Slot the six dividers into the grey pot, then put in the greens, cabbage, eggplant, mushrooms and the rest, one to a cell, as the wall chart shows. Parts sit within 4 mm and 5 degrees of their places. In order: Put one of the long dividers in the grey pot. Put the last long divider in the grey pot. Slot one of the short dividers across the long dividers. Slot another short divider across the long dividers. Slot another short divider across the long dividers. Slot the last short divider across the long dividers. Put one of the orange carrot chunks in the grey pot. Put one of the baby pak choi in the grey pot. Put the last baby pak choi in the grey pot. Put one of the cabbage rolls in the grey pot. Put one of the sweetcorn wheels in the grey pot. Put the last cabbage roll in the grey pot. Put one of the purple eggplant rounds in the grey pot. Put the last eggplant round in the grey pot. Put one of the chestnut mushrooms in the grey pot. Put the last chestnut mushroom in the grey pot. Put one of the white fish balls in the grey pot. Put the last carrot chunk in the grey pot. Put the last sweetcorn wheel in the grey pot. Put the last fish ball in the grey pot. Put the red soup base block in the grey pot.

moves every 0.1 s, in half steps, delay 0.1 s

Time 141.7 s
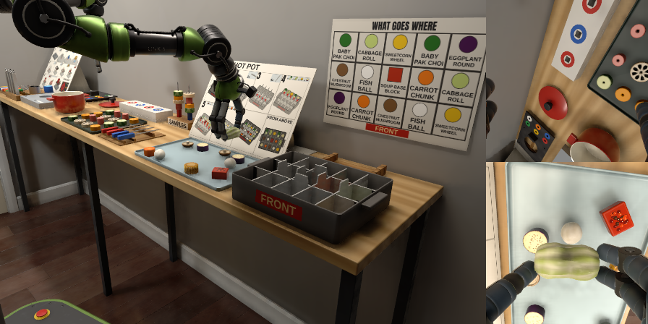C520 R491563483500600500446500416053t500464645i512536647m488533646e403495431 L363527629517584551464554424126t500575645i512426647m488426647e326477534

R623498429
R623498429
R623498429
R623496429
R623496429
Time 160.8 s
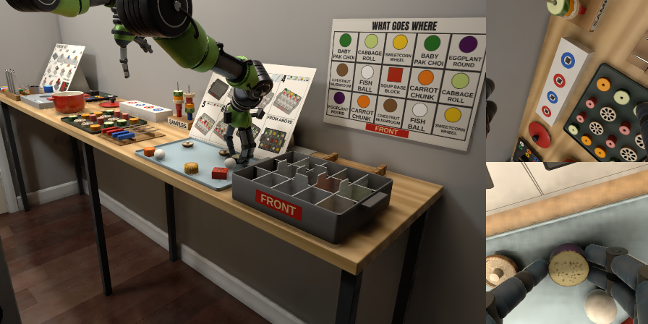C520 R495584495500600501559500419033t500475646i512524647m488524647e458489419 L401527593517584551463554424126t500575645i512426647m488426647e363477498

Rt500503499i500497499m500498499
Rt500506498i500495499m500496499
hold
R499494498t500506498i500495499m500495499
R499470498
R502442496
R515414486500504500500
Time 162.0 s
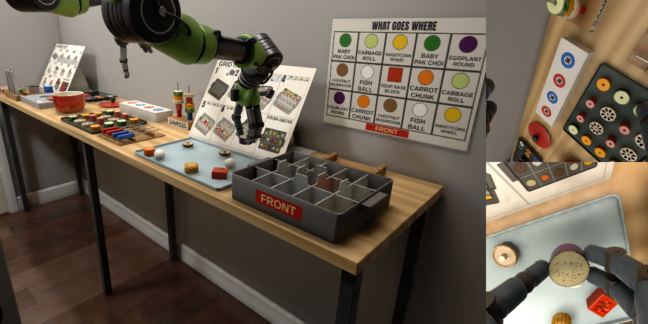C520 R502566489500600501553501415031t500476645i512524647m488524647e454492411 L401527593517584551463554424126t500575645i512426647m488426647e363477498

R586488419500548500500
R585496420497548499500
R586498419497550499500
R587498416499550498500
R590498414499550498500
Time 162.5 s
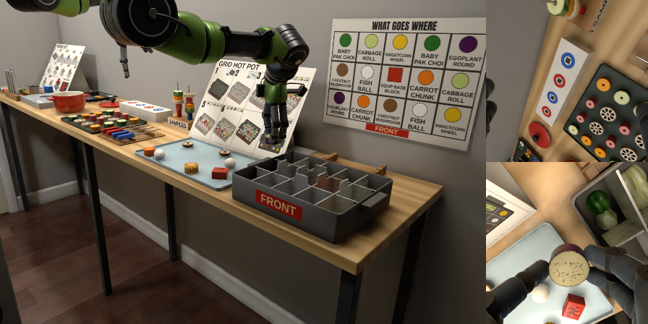C520 R519563473500600501524501403031t500476645i512524647m488524647e454493405 L401527593517584551463554424126t500575645i512426647m488426647e363477498

R593498410499550498500
R596498408499550498500
R598498407499548498500
R601498405499548498500
R603498404499548498500
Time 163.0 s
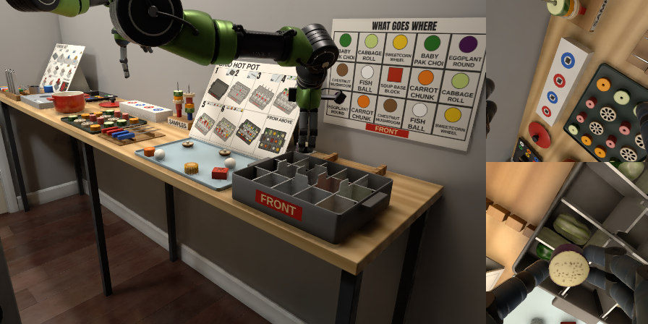C520 R538563456500600501490501400031t500476645i512524647m488524647e458492403 L401527593517584551463554424126t500575645i512426647m488426647e363477498

R604498401500548500500
R604498401500548500500
R604498401499548498500
R598502407499546498500
R574520429499536498500
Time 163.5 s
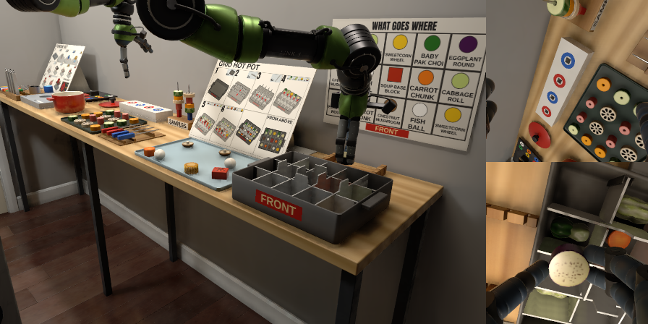C520 R559563437500600501459501409031t500476645i512524647m488524647e469489401 L401527593517584551463554424126t500575645i512426647m488426647e363477498

R544536454
R519534477499510498500
hold
hold
hold
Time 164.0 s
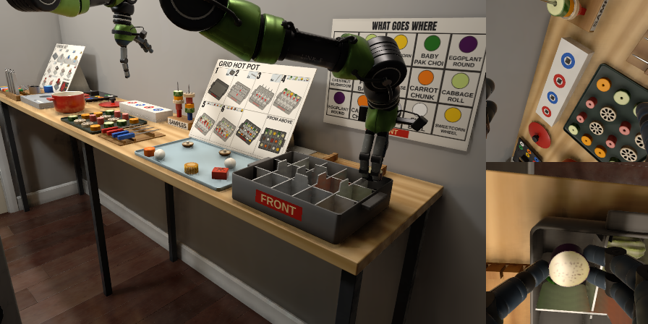C520 R569568427500600500444500417031t500476645i512524647m488524647e477486400 L401527593517584551463554424126t500575645i512426647m488426647e363477498

hold
hold
hold
R499506498
R499514498
R499518498
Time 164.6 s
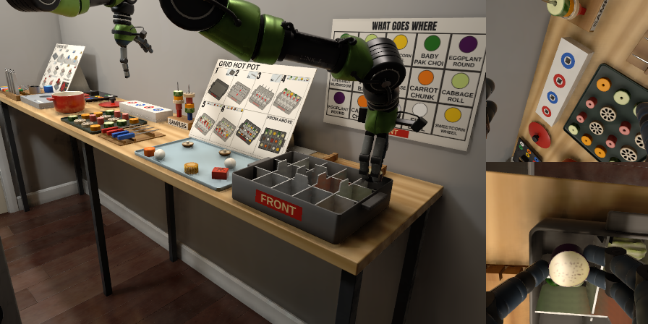C520 R569569427501600500444500417031t500476645i512524647m488524647e477486400 L401527593517584551463554424126t500575645i512426647m488426647e363477498

R499516498t500503499m500496499
R497510499t500501500i500499500m500499500
Rt500499500i500501500m500501500
Rt500498500i500503500m500502500
Rt500497500i500503500m500503500
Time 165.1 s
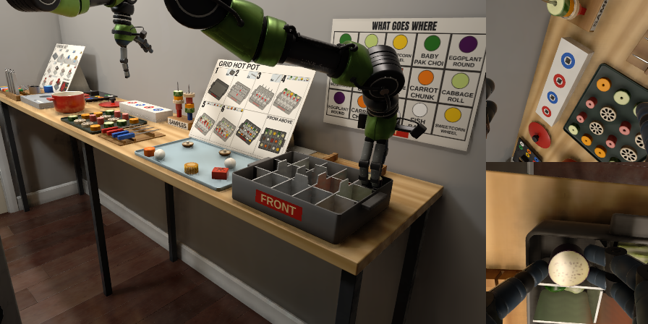C520 R569572427501600500444500417033t500474645i512525647m488525647e479486400 L401527593517584551463554424126t500575645i512426647m488426647e363477498

hold
Ri500502500
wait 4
Rt500499500
hold
R496498498
hold
hold
R497498499
hold
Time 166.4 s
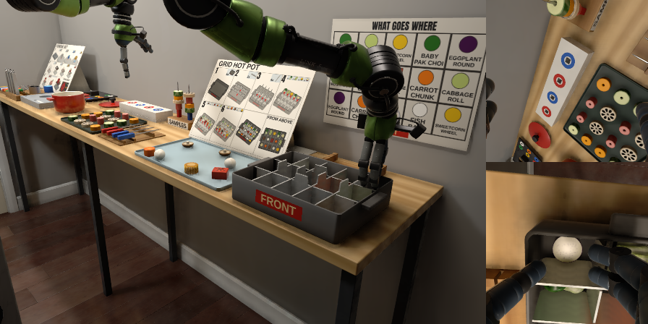C520 R569572427501600500444501417039t500472645i512528647m488527647e478486400 L401527593517584551463554424126t500575645i512426647m488426647e363477498

hold
R495468503
R485442509500498500500t500496500i500504499m500504500
R459438532500494500500
R428452558500488500500
R404474580500484500500
R394486591500482500500
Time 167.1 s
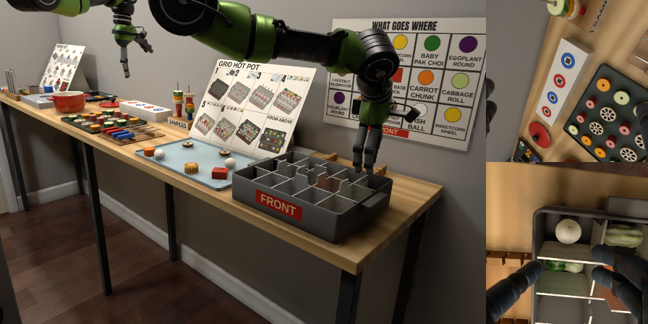C520 R562563433501600500448501415046t500468645i512531646m488531647e468490400 L401527593517584551463554424126t500575645i512426647m488426647e363477498

R389494594500482500500
R390498596501480502500
R389498594501480502500
R389498594501480502500
R387498595501480502500
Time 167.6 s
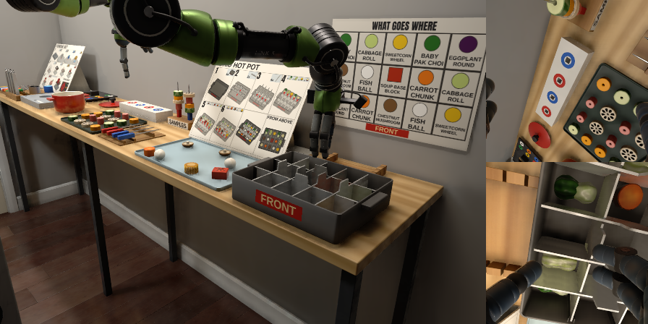C520 R543562450501600500458500409047t500468645i512532646m488531647e456493401 L401527593517584551463554424126t500575645i512426647m488426647e363477498

R387500595501482502500
R389500594501480502500
R389500594500480500500
R389498594500480500500
R389498594501480502500
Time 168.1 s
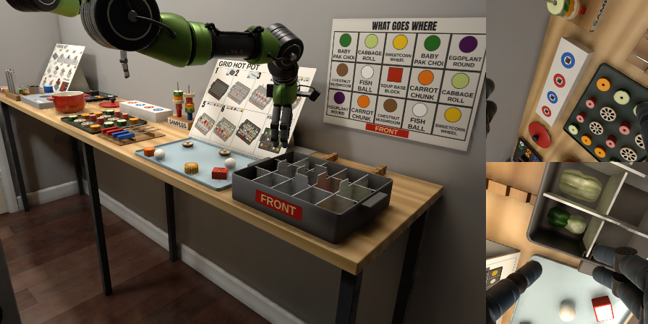C520 R522562469501600499470500405047t500468645i512532646m488531647e447494401 L401527593517584551463554424126t500575645i512426647m488426647e363477498

R390498596501478502500
R390498596501478502500
R390498596503478501500
R389498594503478501500
R389498594503476501500
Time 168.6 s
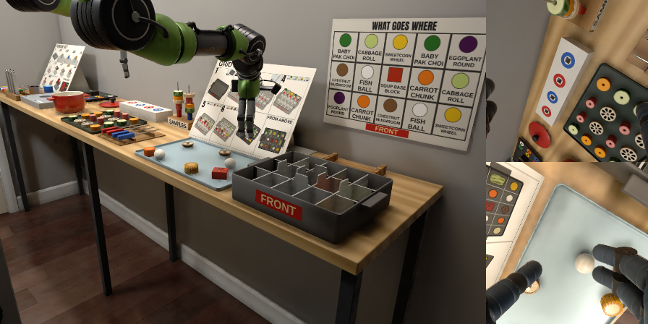C520 R500562488501600499484499401047t500468645i512532646m488531647e445494403 L401527593517584551463554424126t500575645i512426647m488426647e363477498

R389498594501476502500
R389500594501476502500
R391504593501478502500
R392516592501482502500
R394528591501484502500
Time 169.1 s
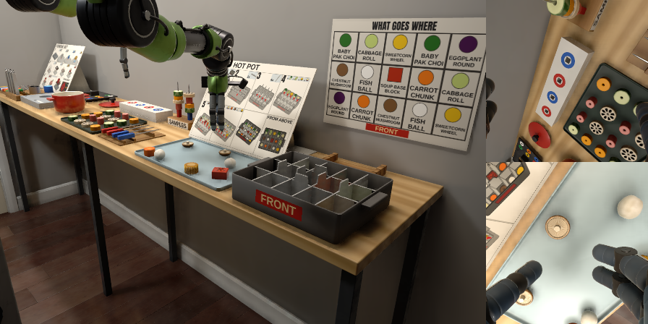C520 R478563507501600499500499400047t500468645i512532646m488531647e445493410 L401527593517584551463554424126t500575645i512426647m488426647e363477498

R397544589500488500500
R400554582502490499500
R416552570503492501500
R434542552
R459526532
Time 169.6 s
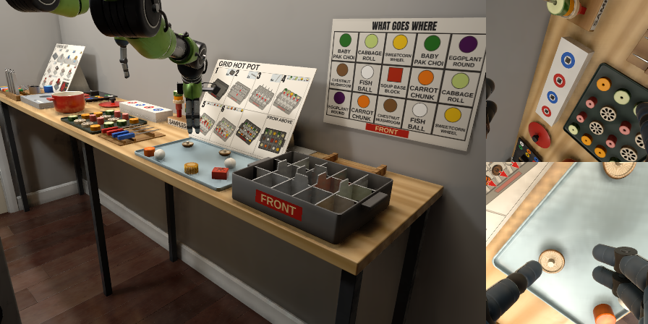C520 R459571524501600499509499400047t500468645i512532646m488531647e444489426 L401527593517584551463554424126t500575645i512426647m488426647e363477498

R479512515
hold
hold
R501498497500500500500
hold
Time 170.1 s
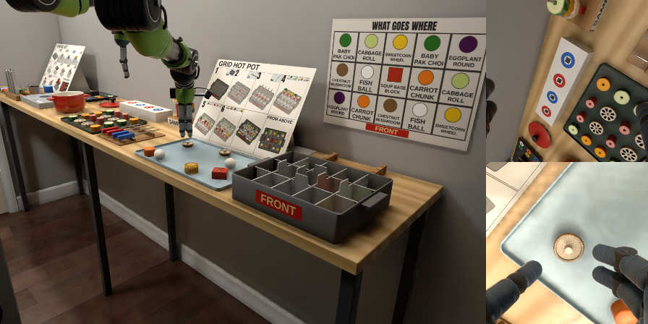C520 R453575529500600500510500401047t500468645i512532646m488531647e443487431 L401527593517584551463554424126t500575645i512426647m488426647e363477498

hold
R500518496
R501538494
R501552494
R502552496t500504500i500496500m500495500
R501538497
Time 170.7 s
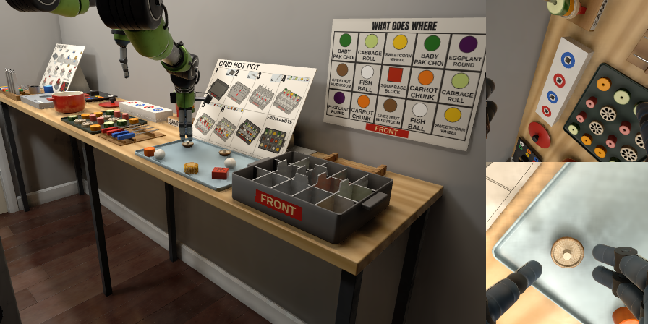C520 R453579528500600500510500401047t500468645i512532646m488531647e444486434 L401527593517584551463554424126t500575645i512426647m488426647e363477498

R501524497t500504500i500496500m500495500
Rt500504500i500496500m500495500
Rt500504500i500496500m500495500
Rt500504500i500496500m500495500
Rt500504500i500496500m500494499
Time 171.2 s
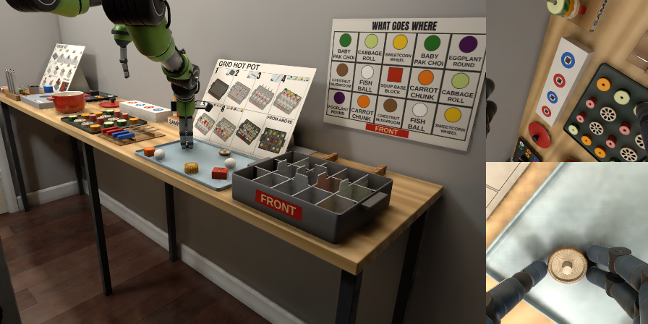C520 R454585528500600500510500401035t500474645i512526646m488524647e444484437 L401527593517584551463554424126t500575645i512426647m488426647e363477498

Rt500499500i500496500m500500499
Rt500501500i500501500m500499499
Rt500504499i500499500m500496499
hold
R502500496
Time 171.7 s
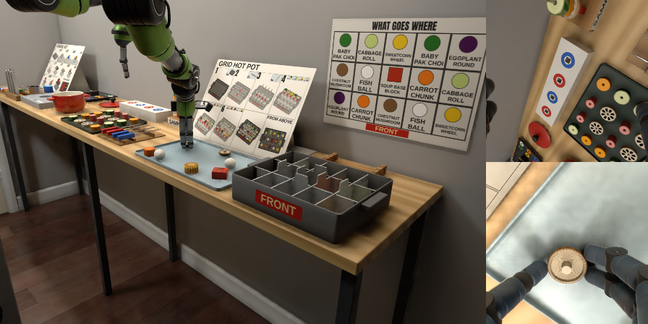C520 R454585529500600500510500401033t500474646i512524646m488523646e444484437 L401527593517584551463554424126t500575645i512426647m488426647e363477498

hold
hold
hold
hold
R501470497
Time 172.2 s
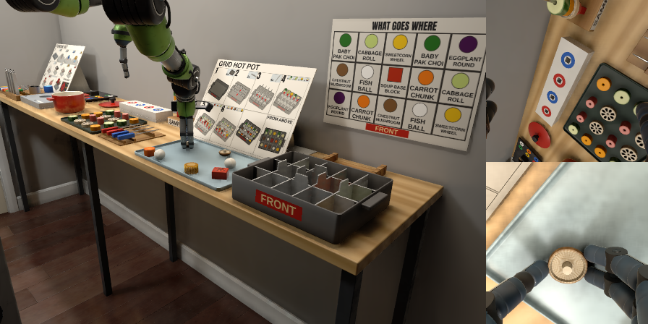C520 R454585528500600500510500401032t500475645i512524647m488523647e445484437 L401527593517584551463554424126t500575645i512426647m488426647e363477498

R503440493
R517414478
R536406455500504500500
R555410429500508500500
R571422409500512500500
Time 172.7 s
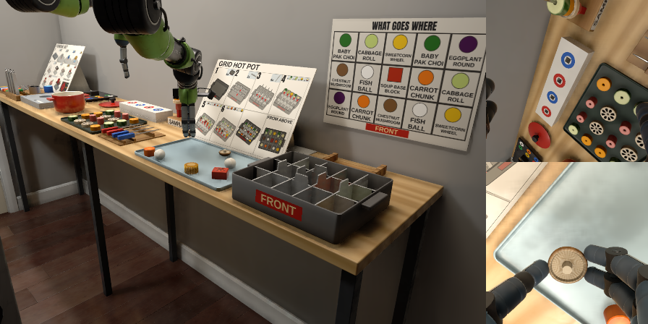C520 R457572525500600500509500400032t500475645i512524647m488523647e444488428 L401527593517584551463554424126t500575645i512426647m488426647e363477498

R582442396497520499500
R589464389497528499500 L501498497
R591482385498534501500
R593492384500538500500
R593498384500542500500
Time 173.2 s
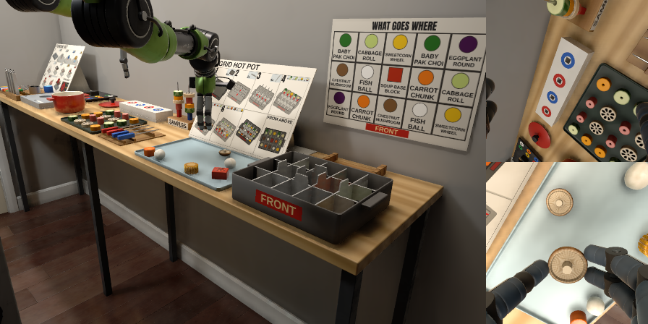C520 R473563505500600500493500400032t500475645i512524647m488523647e443494409 L401527593517584551463554424126t500575645i512426647m488426647e363477498

R592498382499542498500
R592500382499542498500
R592500382499542498500
R593500384499544498500
R593500384499544498500
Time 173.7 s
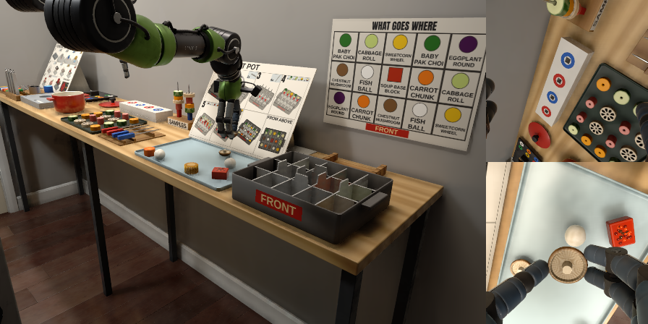C520 R492563482500600500465500406032t500475645i512524647m488523647e439495395 L401527593517584551463554424126t500575645i512426647m488426647e363477498

R593500384499544498500
R592500382499542498500
R592500382499542498500i500498499m500497499
R589504389499540498500
R567522414497532499500
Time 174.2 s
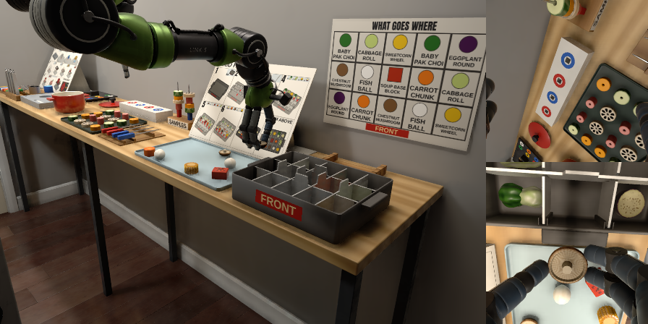C520 R510563460500600501440500420032t500475645i512524646m488523647e434495390 L401527593517584551463554424126t500575645i512426647m488426647e363477498

R544538445497520499500
R521536473
R509522488499504498500
hold
hold
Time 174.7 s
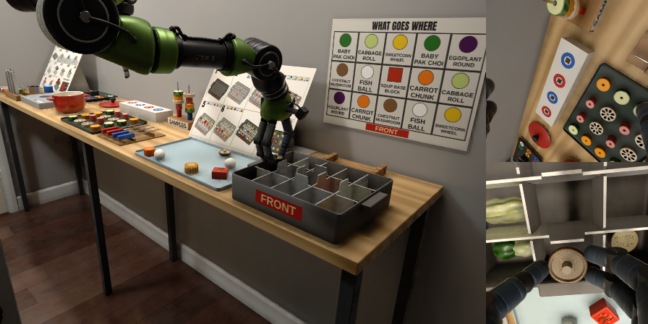C520 R518568451500600500431500428032t500475645i512524646m488523647e435495392 L401527593517584551463554424126t500575645i512426647m488426647e363477498

hold
hold
R497510499
R496518500t500502500m500498500
R496518500t500501500i500499500m500499500
Rt500499500i500501500m500501500
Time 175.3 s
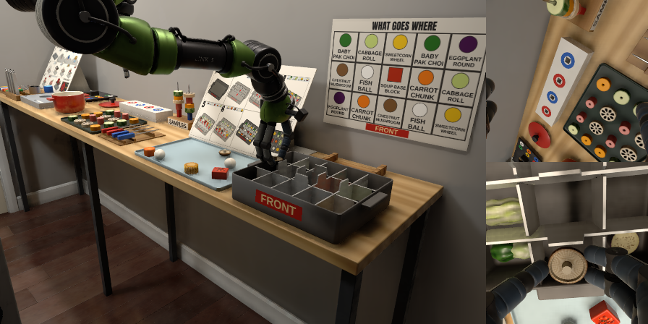C520 R517570451500600499431500428032t500474645i512524646m488523647e435495392 L401527593517584551463554424126t500575645i512426647m488426647e363477498

Rt500498500i500503500m500502500
R499500498t500497500i500504500m500504500
Rm500503500
Rm500503500
hold
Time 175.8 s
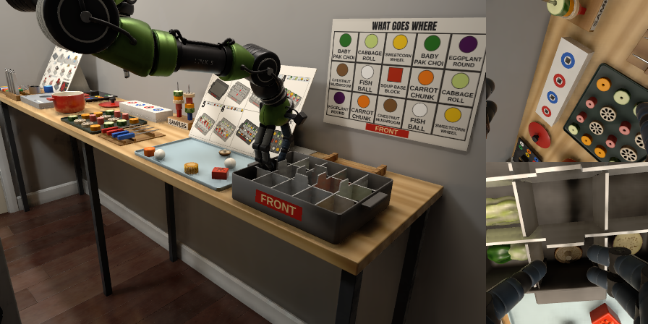C520 R517571451500600500431500428038t500472646i512527646m488526647e435495392 L401527593517584551463554424126t500575645i512426647m488426647e363477498

hold
hold
hold
hold
hold
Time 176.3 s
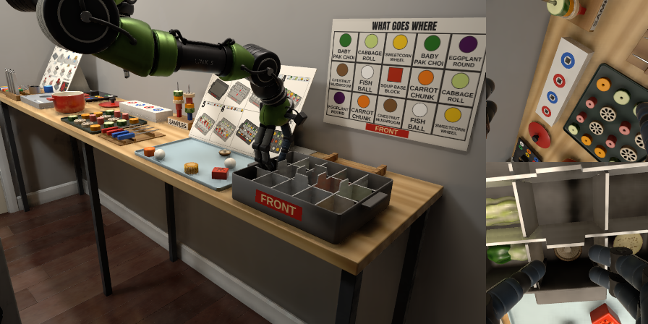C520 R517571451500600500431500428040t500471646i512528646m488528647e435495392 L401527593517584551463554424126t500575645i512426647m488426647e363477498

hold
R498470501500498500500
R494444506500494500500t500496500i500504501m500503500
R486440523500482500500
R475456539500468500500t500497500i500503500
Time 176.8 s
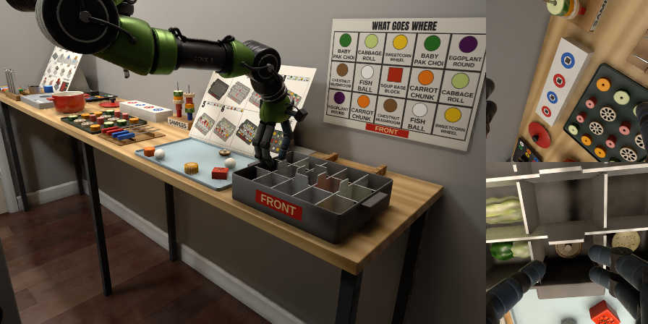C520 R517568451500600500431500427041t500470646i512529646m488529647e434495391 L401527593517584551463554424126t500575645i512426647m488426647e363477498

R468476550501456502500
R467488558501452502500
R466496559501450502500
R464498560501450502500
R464500560501450502500
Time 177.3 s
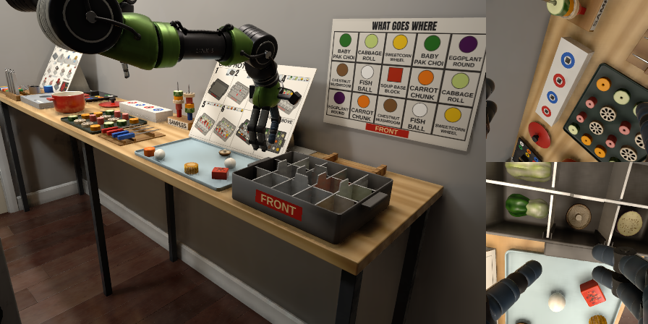C520 R512562461500600499453500412047t500468646i512531647m488531647e436495392 L401527593517584551463554424126t500575645i512426647m488426647e363477498

R464498560503450501500
R467498558503450501500
R467498553502450499500
R469498549500450500500
R470498547501450502500
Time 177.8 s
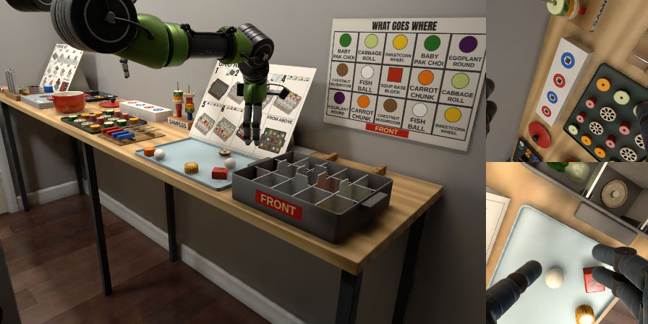C520 R505562473500600500485500401047t500468646i512531647m488531647e440495396 L401527593517584551463554424126t500575645i512426647m488426647e363477498

R474498542501450502500
R477498540501450502500
R479498534500450500500
R481498530500450500500
R483498527501450502500
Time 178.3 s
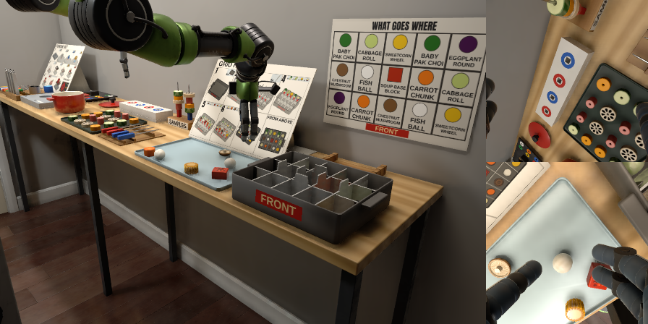C520 R500562481500600500519500402047t500468646i512531647m488531647e445494401 L401527593517584551463554424126t500575645i512426647m488426647e363477498

R484498524501450502500
R484500524501450502500
R482502528500450500500
R472514546500452500500
R461528566500456500500
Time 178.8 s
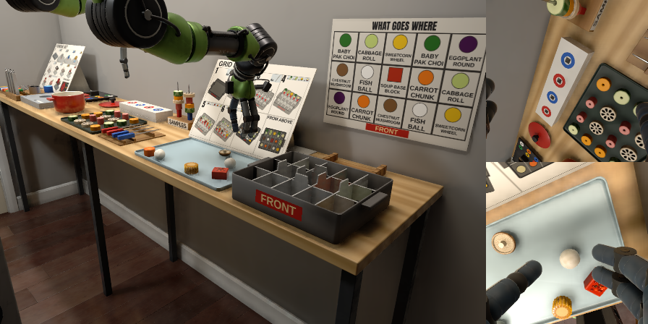C520 R497563487500600500551500414047t500468646i512531647m488531647e450493407 L401527593517584551463554424126t500575645i512426647m488426647e363477498

R450546587500466500500
R444556596501476502500
R447552589501484502500
R457542571501490502500
R471526544502494499500
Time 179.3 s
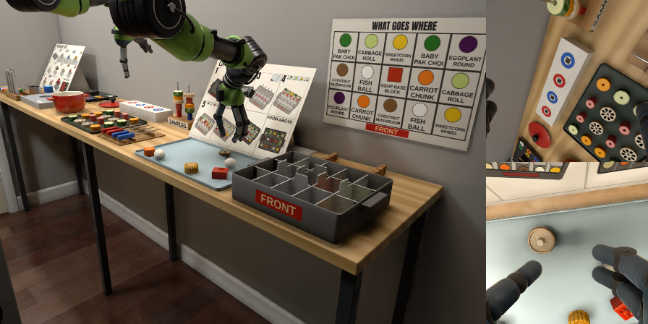C520 R488571503500600499570500428047t500468646i512531647m488531647e456489421 L401527593517584551463554424126t500575645i512426647m488426647e363477498

hold
hold
hold
hold
hold
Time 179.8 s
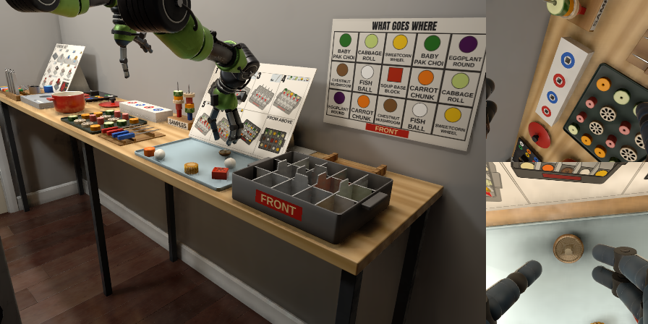C520 R484575508500600500572500430047t500468646i512531647m488531647e457487426 L401527593517584551463554424126t500575645i512426647m488426647e363477498

R502518499
R502538499
R501552497
R501552497t500504500i500496500m500495500
R501538497500500500500t500505500i500495500
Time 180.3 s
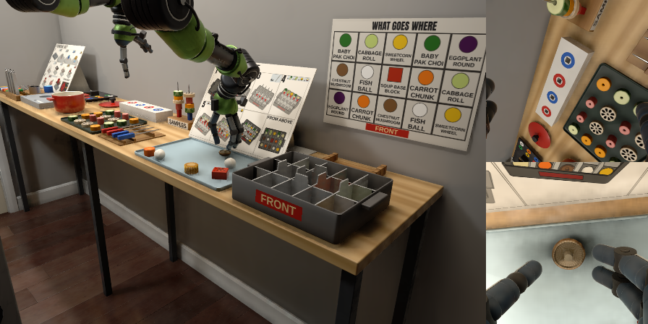C520 R485579508500600500572500430047t500468646i512531647m488531647e458486428 L401527593517584551463554424126t500575645i512426647m488426647e363477498

R501524497t500505500i500495500m500494500
Rt500505500i500495500m500494500
Rt500505500i500495500m500494500
Rt500505500i500495500m500494500
Rt500500499i500495500m500499500
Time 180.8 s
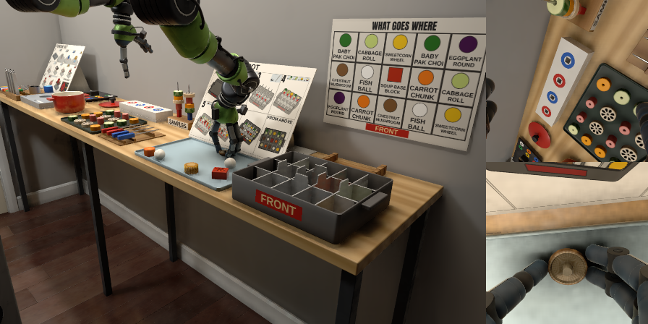C520 R485585508500600500572500430034t500474646i512525647m488524647e460484432 L401527593517584551463554424126t500575645i512426647m488426647e363477498

Rt500502499i500499500m500498499
Rt500505498i500498499m500495498
R499484498t500506499i500499499m500496499
R499456498
R505428485
